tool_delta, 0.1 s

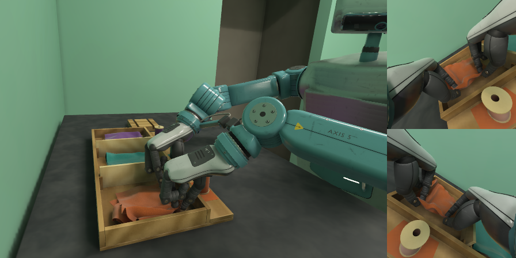R -52 260 466, -2 96 -29, -90 -15 -42, 0, tips 15 31 124, 18 45 123, 7 44 67. L -19 259 390, -22 96 18, 92 14 36, 0, tips 15 -28 124, 18 -44 123, 7 -44 67. Base. Camera 1087, 2 28 96, 100 -7 0

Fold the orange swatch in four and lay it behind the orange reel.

R503518477496501499500t500504499i500496499m500500500 L506482478504500501499t500498499i500501500m500500500 B500500500
